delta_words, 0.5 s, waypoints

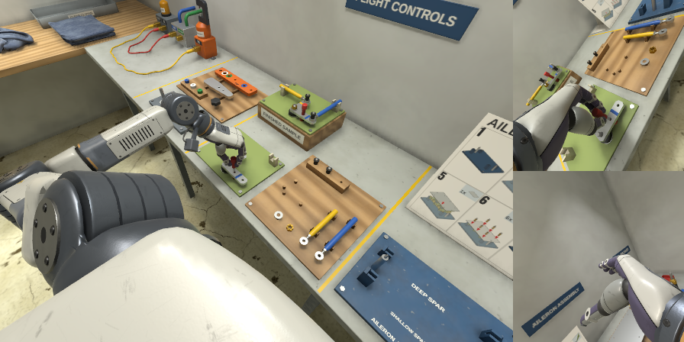R 603 76 -120, 58 26 77, 80 -36 -48, 96, tips 15 -12 123, 21 106 124, 4 106 125, -13 107 122, -28 104 102. L -71 532 481, 1 100 1, -98 2 -19, 2, tips 15 -39 124, 23 -58 126, 7 -53 125, -10 -43 56, -22 -42 51. Base. Head 49 50. Camera 605, 0 77 64, 100 0 0

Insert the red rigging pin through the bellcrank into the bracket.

R right 0 L left 2 down 12 tipaway 1 tipright 2 close 2t502486495i498511496m500504498r500500499l501501500 B500500500 E500500
